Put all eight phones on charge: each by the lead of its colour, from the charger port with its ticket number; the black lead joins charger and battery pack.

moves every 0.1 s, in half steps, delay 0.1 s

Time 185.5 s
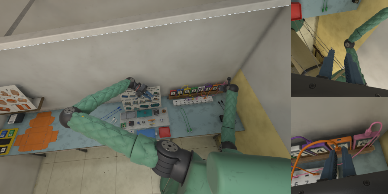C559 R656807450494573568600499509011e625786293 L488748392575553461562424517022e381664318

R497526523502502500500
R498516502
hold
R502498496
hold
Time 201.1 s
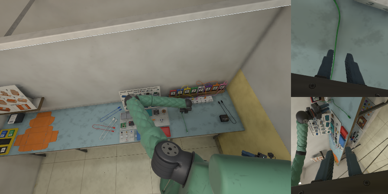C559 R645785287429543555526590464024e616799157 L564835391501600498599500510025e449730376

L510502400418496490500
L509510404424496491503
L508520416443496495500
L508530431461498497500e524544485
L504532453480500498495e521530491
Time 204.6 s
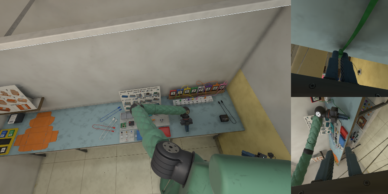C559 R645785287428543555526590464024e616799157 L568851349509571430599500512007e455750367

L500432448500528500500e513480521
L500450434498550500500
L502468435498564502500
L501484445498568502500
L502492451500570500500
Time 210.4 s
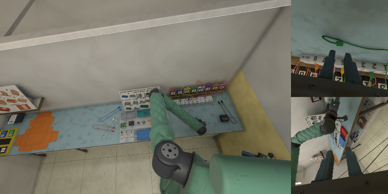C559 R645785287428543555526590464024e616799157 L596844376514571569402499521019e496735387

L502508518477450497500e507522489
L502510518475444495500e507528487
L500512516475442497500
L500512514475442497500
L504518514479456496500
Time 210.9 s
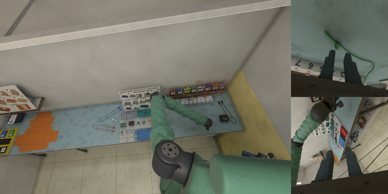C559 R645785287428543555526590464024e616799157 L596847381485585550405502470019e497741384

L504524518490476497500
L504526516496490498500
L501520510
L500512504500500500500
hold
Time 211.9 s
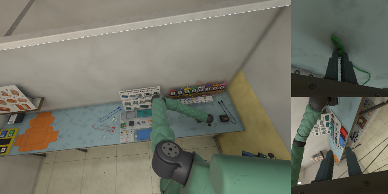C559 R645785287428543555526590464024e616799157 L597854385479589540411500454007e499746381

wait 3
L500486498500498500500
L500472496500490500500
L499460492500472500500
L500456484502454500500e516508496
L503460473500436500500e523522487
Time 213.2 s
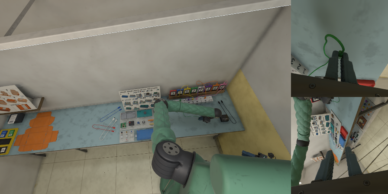C559 R645785287428543555526590464024e616799157 L600841376455589509480500402007e504755376

L531492488500416500500e531512490
L534494496502418500500e524518485
L534496498500418500500e515532476
L534498502500414500500e509536471
L535498506502416500500e505534471
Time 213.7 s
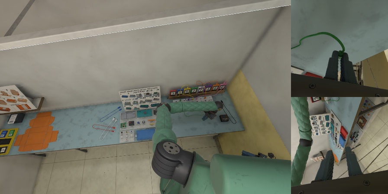C559 R645785287428543555526590464024e616799157 L609840374461589474555500417007e509762370

L533498508502416500500e498532470
L531500510502418498500e492532471
L532500514502416498500e488530471
L530500517500416500500e485530472
L529500521500416500500
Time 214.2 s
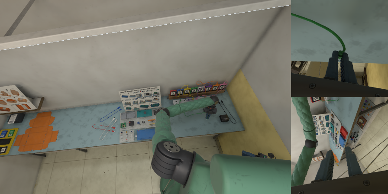C559 R645785287428543555526590464024e616799157 L619840377491589455598501482007e507771362

L529502523502418498500e481538458
L527502525502416498500e482544450
L525502525502414500500
L523502527502416500500
L522502532502416500500
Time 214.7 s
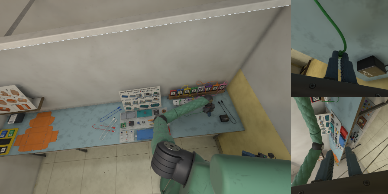C559 R645785287428543555526590464024e616799157 L627841384525589462582501557007e501781351

L522504532502418500500
L522506536500418500500
L525508537494418501500e517528460
L529518541480430504500
L531528543466444506500
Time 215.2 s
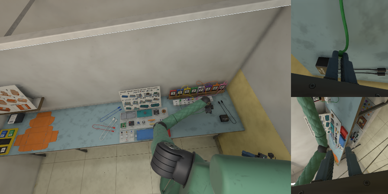C559 R645785287428543555526590464024e616799157 L633844394544588485520506598007e499790339

L532534532462468505500
L525534521466488502500
L515526508480498500500
L508520501490500499514
L502508498498500500509
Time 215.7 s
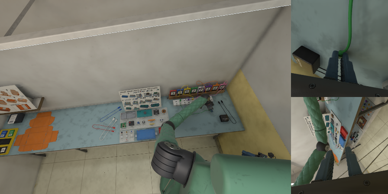C559 R645785287428543555526590464024e616799157 L640853401546584471499533594007e516789339

L500500498500500500500
hold
L498496500
L494484501
L490472499502500498507
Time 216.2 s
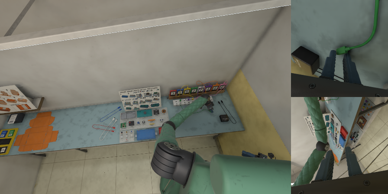C559 R645785287428543555526590464024e616799157 L640854400546584470499535594016e517789339

L480466500516498486500
R496496498 L468466502531496472500e419526465
L462468503540494465500e405530451
L466474504542494465500
L472482503531496472500
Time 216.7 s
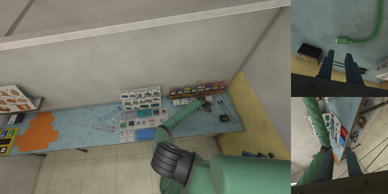C559 R645785287428543555526590464024e616799157 L634846401562578490501512599023e501794332

L480488500518498484500
L490494501509498491500
hold
L498498498500500500500
hold
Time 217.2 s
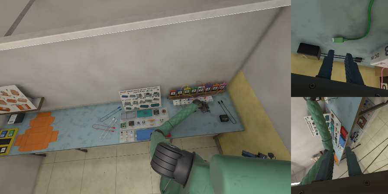C559 R645785287428543555526590464024e616799158 L630844402571571501499499600023e492797324

hold
L500496500502508500500
L500496502502520500500
L499496506504536500500
L497498508506552499500
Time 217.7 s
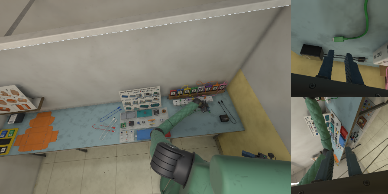C559 R645785287428543555526590464024e616799157 L630844402570571494510498599023e492796327

L497496510508562499500
L495496511508566501500
L495496509510568501500
L493494511510568499500
L493494511508566501500
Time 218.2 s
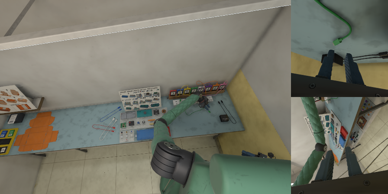C559 R645785287428543555526590464024e616799157 L630844405557573462564490576023e501786345

L493496511506558501500
L495496507506544501500
L495496505504528502500
L496496500502514500500
hold
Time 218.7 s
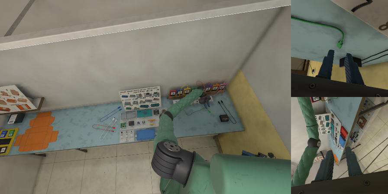C559 R645785287428543555526590464024e616799157 L629844408537575446589488544023e513776356

hold
hold
L505502491502498500497
L510508481502498500507
L517520470504498500500
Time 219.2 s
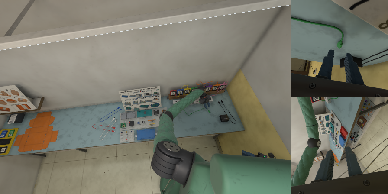C559 R645785287428543555526590464024e616799157 L629845406537576446589487544023e514776357

L522528467508496499500
L517532472
L510530479
L505524489
L502516496
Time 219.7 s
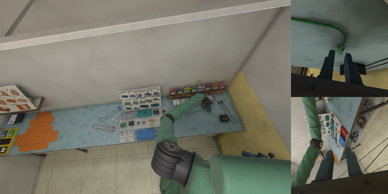C559 R645785287428543555526590464024e616799157 L634852400538577449588485545020e516780352

L500506498
Le505494505
L498498498502500498480
hold
hold
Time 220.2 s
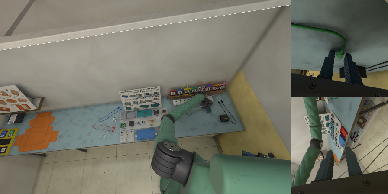C559 R645785287428543555526590464024e616799157 L634855399539577450588484545020e516780351

hold
hold
hold
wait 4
L498484498
L498470500
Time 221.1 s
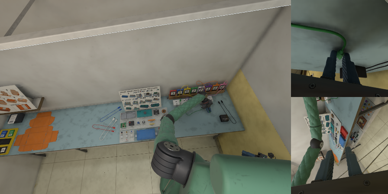C559 R645785287428543555526590464024e616799157 L634855399539577450588484545013e516780351

L497448504502498504500
L493426509507496507500
L486410522520492520500e470468538
L482408532534490532500e474454551
L475410547545486541500
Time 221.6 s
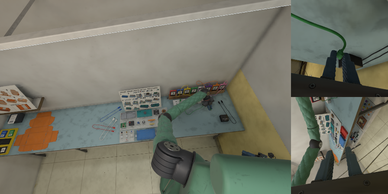C559 R645785287428543555526590464024e616799157 L633840402534584458588488547013e509777356

L471414560552482548500
L466426571555480552500
L459432581559480553500
L456444584557480552500
L452448588557480554500e550438544
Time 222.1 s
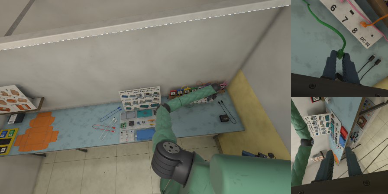C559 R645785287428543555526590464024e616799157 L626821417501600500583499556013e509762370

L450452587557482554500e555440540
L444454589557482554500e558444531
L438464586550482546500e547458523
L434474586541486537500e534468516
L432500571525492523500e511482511
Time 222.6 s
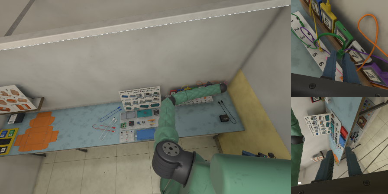C559 R645785287428543555526590464024e616799157 L611807443449573546569502573013e520747380

L438520554511496511500
L459528531
L479524513
L492514501
hold
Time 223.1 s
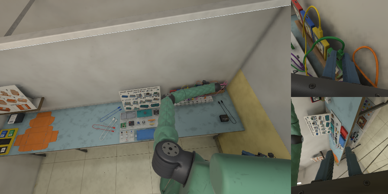C559 R645785287429543555526590464024e616799157 L599811455440561552565501576013e519746381

L500498498
hold
hold
L498500498502502502500
L500502498
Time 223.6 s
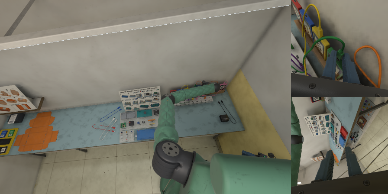C559 R645785287428543555526590464024e616799157 L599812456440561552566501576013e518746381

L500504498502502502500
L498504498
L498508498
L498510498
L498508498
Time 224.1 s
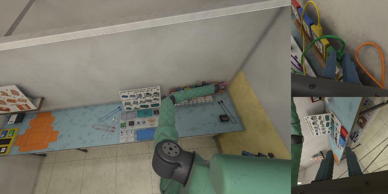C559 R645785287428543555526590464024e616799157 L599814456440559553567501575013e519747380

hold
hold
L496508500
L496510500
L496514498
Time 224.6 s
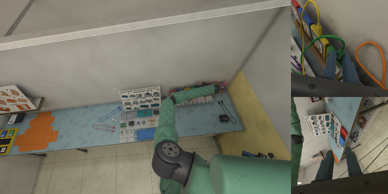C559 R645785287428543555526590464024e616799157 L599815456439558554566501575013e520747380

L496518498
L496516498
L496510498
L498504498
L498498498
L498496498
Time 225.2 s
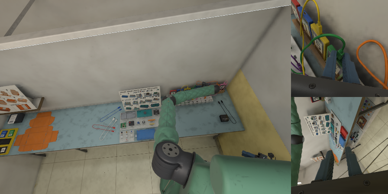C559 R645785287428543555526590464024e616799157 L599816456439558554566501575013e521748380

hold
hold
hold
L498496498500500500514
L498496498500500500504
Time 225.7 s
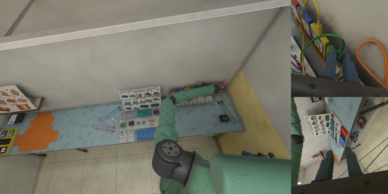C559 R645785287428543555526590464024e616799157 L599816456440559553567501575013e519748380

L498496498500504500500
L496496498500510498500
L496498500500524498500e473490509
L496498500500540500500
L494496499500552500500
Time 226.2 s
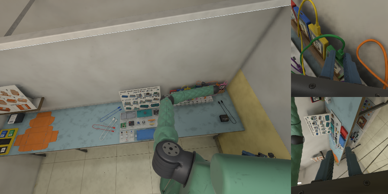C559 R645785287428543555526590464024e616799157 L599815456445560558573500568017e515747381

L494498497500560498500e413480512
L496498497500562498500
L498498496500558498500
L500498496498546498500e440476507
L500498496498532498500
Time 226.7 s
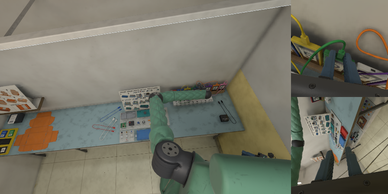C559 R645785287428543555526590464024e616799157 L598815455478560577596500528017e492741384

L502496498500518498500
L500498498500508500500
L502496496500502500483
hold
L500496498
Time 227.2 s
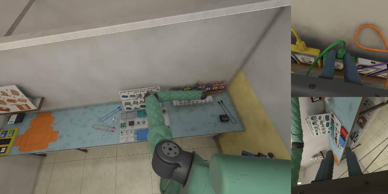C559 R645785287428543555526590464024e616799157 L598815455495561579600500507017e486738384

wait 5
L500496498
hold
hold
L500498498
L500500500
L500506500
L500510498
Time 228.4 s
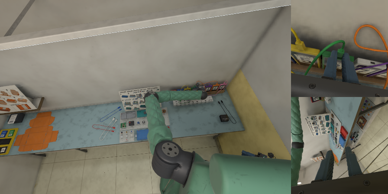C559 R645785287428543555526590464024e616799157 L599816455495560580600499507011e486738384

hold
hold
L498504498
L498496498
hold
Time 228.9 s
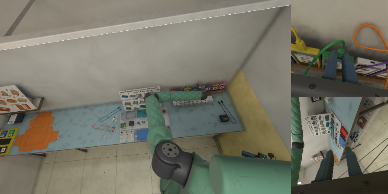C559 R645785287428543555526590464024e616799157 L599816455495560580600499507011e486739384

hold
hold
L500496496500500500515
L500496496500500500513
hold
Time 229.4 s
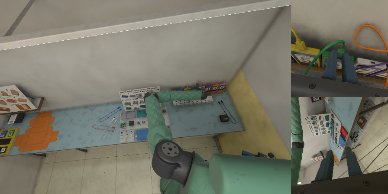C559 R645785287429543555526590464024e616799157 L599816455495561579600499507013e486739384

hold
L500496498
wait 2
L501490488
L501484474
L502480451e498496500
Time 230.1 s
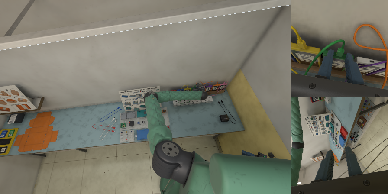C559 R645785287428543555526590464024e616799157 L599814453495561579600499507024e485739384

L502476431e496500498
L504474415e494504497
L504478401e497512494
L506480397e501516492
L506484397e505520489
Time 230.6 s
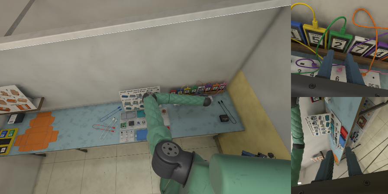C559 R645785287428543555526590464024e616799157 L600809432495561579600499507024e482739383

L507486392e509520491
L507488390e513522490
L506488397e517524488
L505490395e519526488
L505492405e521526487
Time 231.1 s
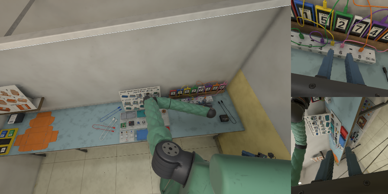C559 R645785287428543555526590464024e616799157 L602806403495561579600499507024e483744380

L504492417e521524489
L503492441
L502496464
L500498482
hold
